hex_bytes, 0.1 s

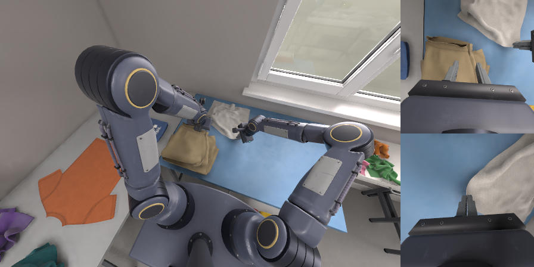R 245 729 454, -16 96 23, -20 -26 95, 2. L 9 584 432, 12 93 36, 95 0 -32, 41. Base. Camera 1556, 0 83 56, 100 0 0

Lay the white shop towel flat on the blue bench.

800800800800800800FD78197EE8057D87DF86BA06800800800
